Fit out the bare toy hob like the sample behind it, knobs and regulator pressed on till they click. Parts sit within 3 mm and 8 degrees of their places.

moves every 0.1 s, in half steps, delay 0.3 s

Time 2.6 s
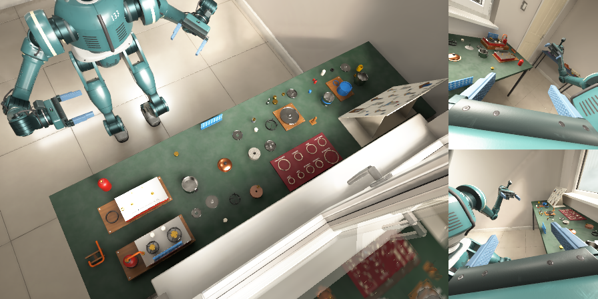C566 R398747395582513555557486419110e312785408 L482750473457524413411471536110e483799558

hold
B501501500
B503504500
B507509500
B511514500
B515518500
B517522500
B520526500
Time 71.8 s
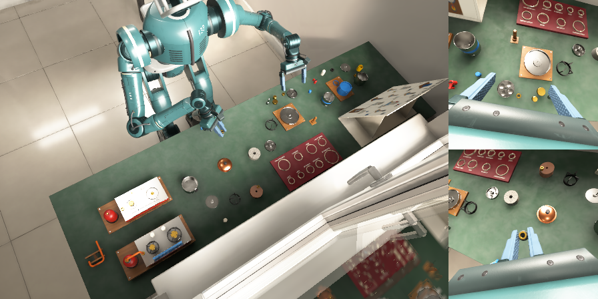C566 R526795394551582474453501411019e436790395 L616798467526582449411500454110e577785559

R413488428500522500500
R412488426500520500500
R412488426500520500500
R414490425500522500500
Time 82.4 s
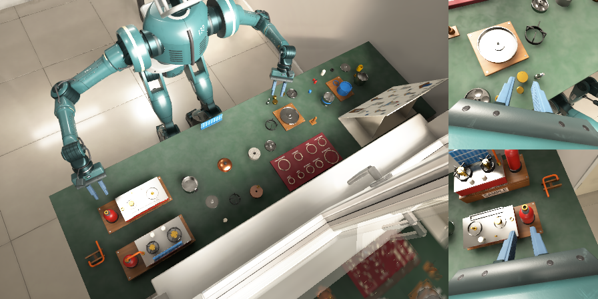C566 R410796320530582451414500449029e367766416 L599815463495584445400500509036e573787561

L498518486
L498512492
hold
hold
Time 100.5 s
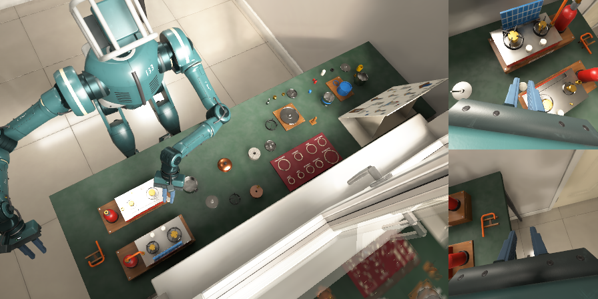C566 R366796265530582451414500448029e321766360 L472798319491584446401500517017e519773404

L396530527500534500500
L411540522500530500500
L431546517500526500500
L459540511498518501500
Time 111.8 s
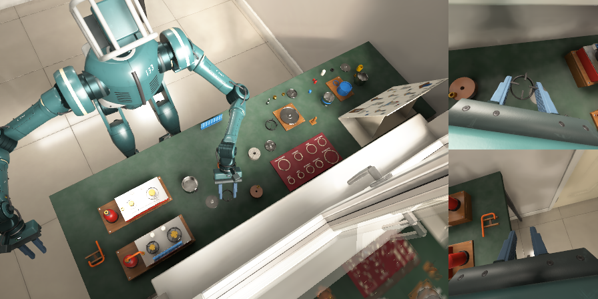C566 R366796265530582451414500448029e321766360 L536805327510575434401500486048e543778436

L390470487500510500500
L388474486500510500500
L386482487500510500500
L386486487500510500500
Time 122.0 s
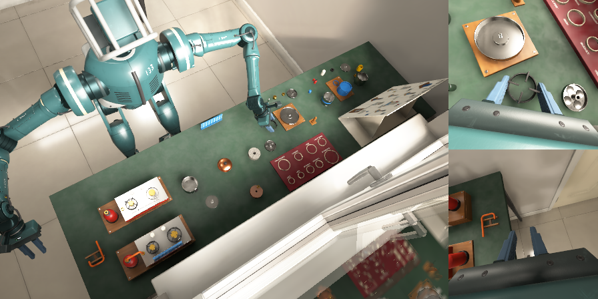C566 R365796265530582451414500448029e321766360 L595825428557582496492500400058e549751497

hold
L500486500500500500496
L496466497
L485442487500506500500
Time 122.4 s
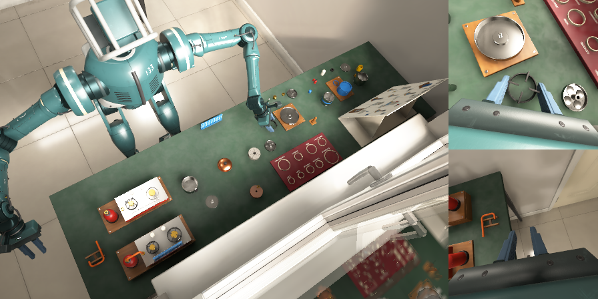C566 R365796265530582451414500448029e321766360 L595825428557582496492500400058e549751497

L467432476500512500500
L447428458500520500500
L431434446500526500500
L420442438500530500500
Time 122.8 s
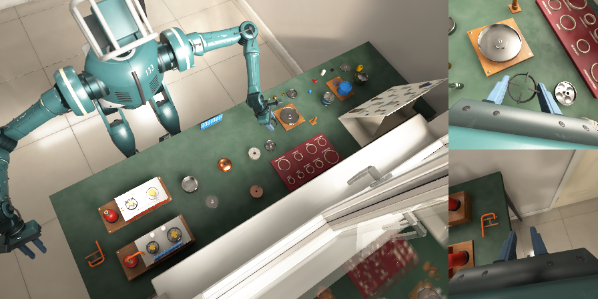C566 R366796265530582451414500448029e321766360 L593817426557582494490500401058e548749498

L415450436500530500500
L411460433500530500500
L409466432500530500500
L408470431500530500500e519528442
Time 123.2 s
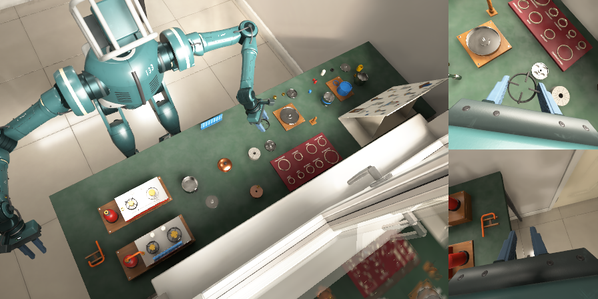C566 R365796265530582451414500448029e321766360 L578804415555582484471500404058e549748498

L408474431500530500500
L408478431500530500500
L406482431500530500500
L405484430500530500500
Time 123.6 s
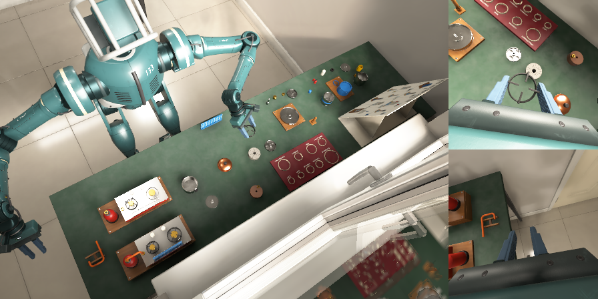C566 R366796265530582451414500448029e321766360 L559797401550582472451500413058e552754489

L403486430500530500500
L403490430498530501500
L403492430498530501500e488520399
L403494430500530500500e484514399
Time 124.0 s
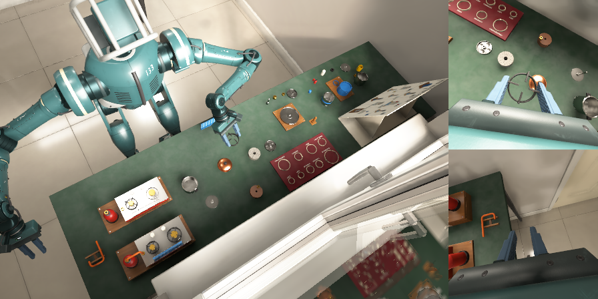C566 R366796265530582451414500448029e321766360 L539793386543582463434501425058e555761471

L403498430500530500500
L402502431500530500500
L402502431498530501500
L402504431498530501500
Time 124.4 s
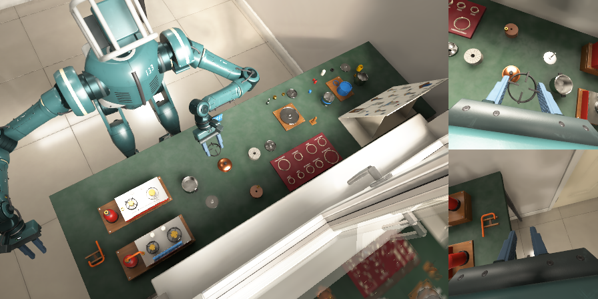C566 R366796265530582451414500448029e321766360 L519792371534582454419501441058e552766449

L402510431500532500500
L402514431500532500500
L402518433501530502500
L403522435499530503500
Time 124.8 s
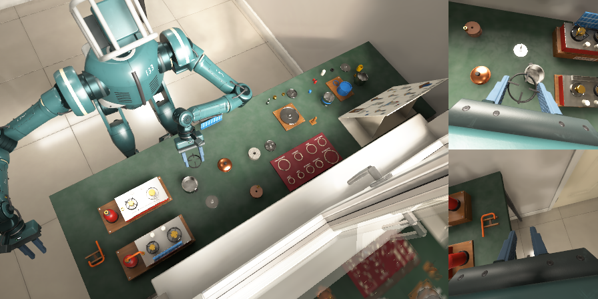C566 R366796265530582451414500448029e321766360 L499793356523582448408501460058e544769430

L405528434498530501500
L409538437498530501500
L412546440498530501500
L425554449498528501500
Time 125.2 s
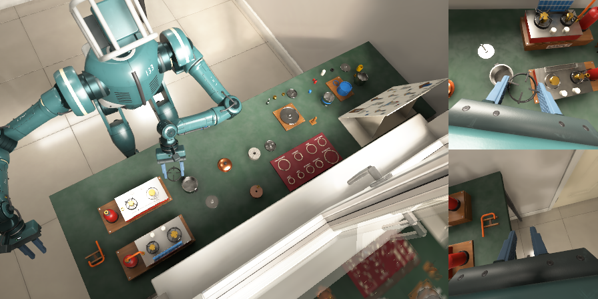C566 R366796265530582451414500448029e321766360 L478797342511582444402500481058e533770415

L442556461500524500500
L462548476501516502500
L481536489501508502500
L496520495
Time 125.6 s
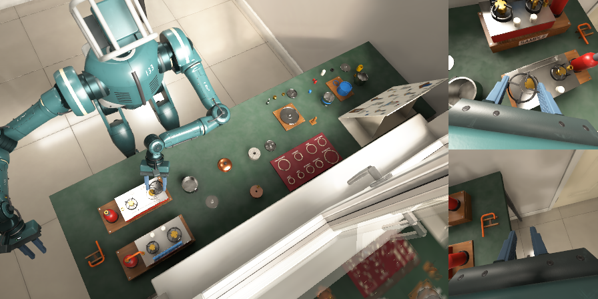C566 R365796265530582451414500448029e321766360 L462807330500582443400501502058e521773406

hold
L500500500
hold
hold
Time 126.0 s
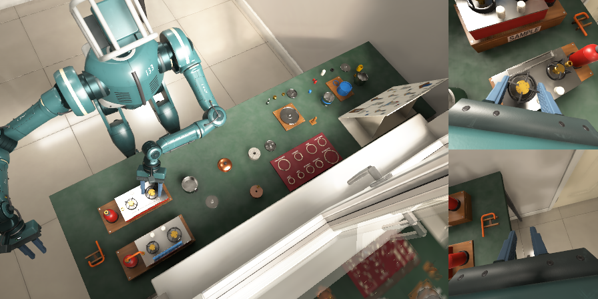C566 R366796265530582451414500448029e321766360 L458813328496582443400500507058e518776405

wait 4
L500504500
L500506500
L500508500
L500506500
L500508500
L500510500
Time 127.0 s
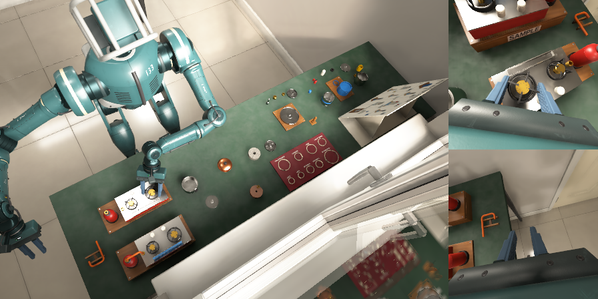C566 R366796265530582451414500448029e321766360 L458814328496582444400500507058e518776405

L500510500
L500510500
hold
hold
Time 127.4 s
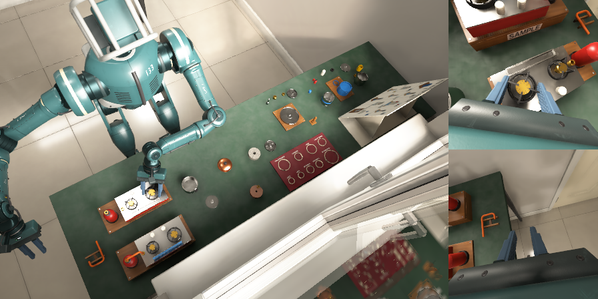C566 R366796265530582451414500448029e321766360 L458816328496582444400500507058e517777405

hold
L500500500500500500510
L500500500500500500509
hold
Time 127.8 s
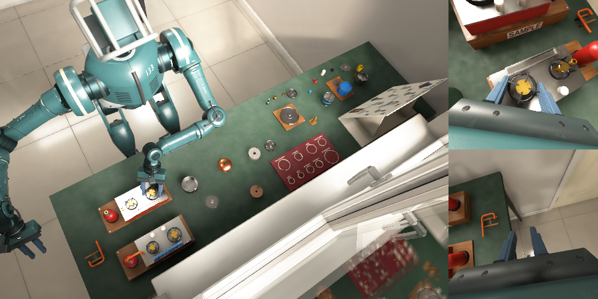C566 R366796265530582451414500448029e321766360 L458817328496582443400500507058e517778405

hold
L501494502
L501480506
L504466514
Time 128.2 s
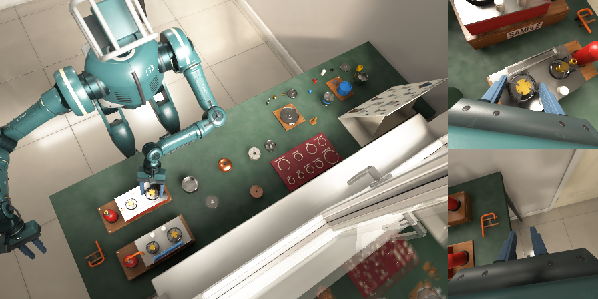C566 R366796265530582451414500448029e321766360 L458817328496582443400500507067e517778405

L508458523
L522464538500504500496
L539478559500510500500
L555490576500518500496
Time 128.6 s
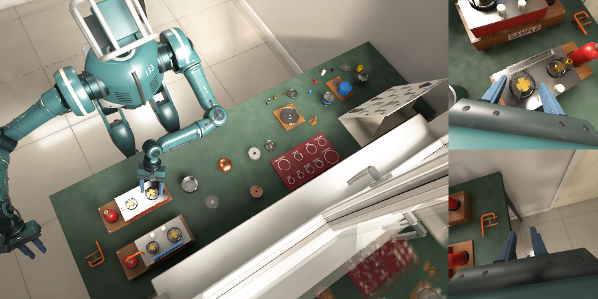C566 R365796265530582451414500448029e321766360 L458812330496582443400500507067e518776405

L560494585500524500496e586490584
L562496590500526500500e584484595
L563498592500526500496e579480607
L563500592500526500500
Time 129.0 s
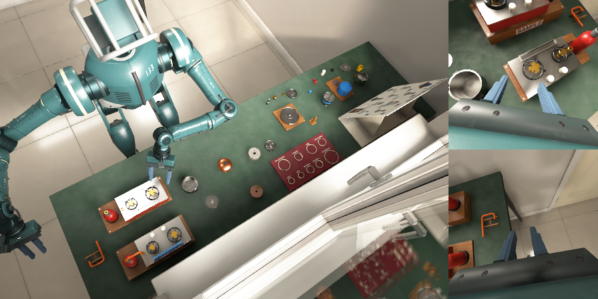C566 R366796265530582451414500448029e321766360 L467807343491582444401500516059e529775413

L566498593502528499496
L564500594502528499500
L563498592500528500496
L563500592500528500500
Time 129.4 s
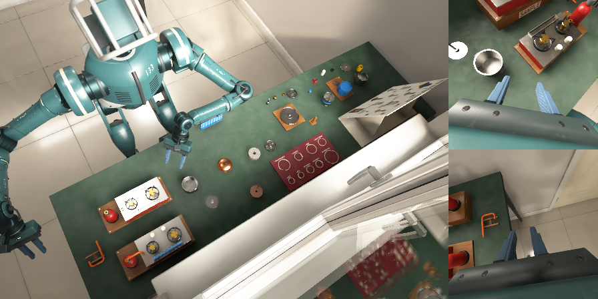C566 R366796265530582451414500448029e321766360 L480807362480582446406500534051e546771435

L565500591502526499496
L563500592502526499500
L563500592500528500496
L564500594500528500500
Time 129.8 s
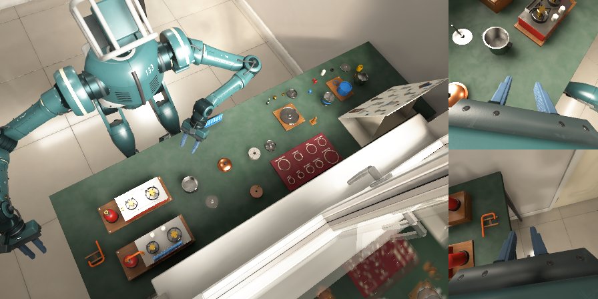C566 R366796265530582451414500448029e321766360 L493806382470582451414500552043e554763464

L564500594502528499496
L564500594503528501500
L563502592501528502496
L559502587501528502500e459460563
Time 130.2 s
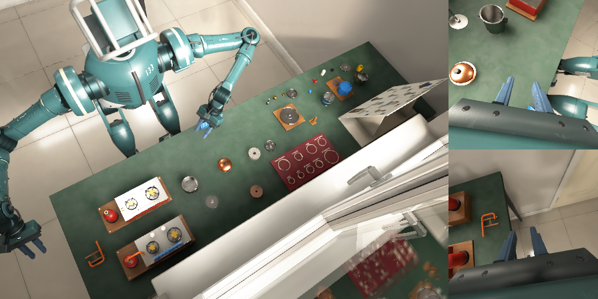C566 R366796265530582451414500448029e321766360 L506805401462582457425500566035e551751492

L553502579500524500496e463474548
L540504563500520500500
L528504545500514500496
L516504525500508500500
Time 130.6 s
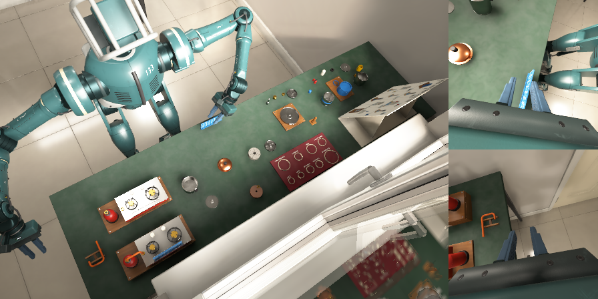C566 R365796265530582451414500448029e321766360 L520806422454582466440500580027e540739511

L507502510500504500496
hold
hold
hold
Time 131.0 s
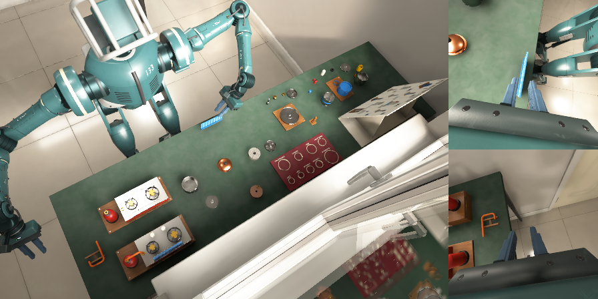C566 R366796265530582451414500448029e321766360 L524806428452582468445500584019e538737515

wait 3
L494510496500498500500
L485522492
L479530488500496500500
L478534486
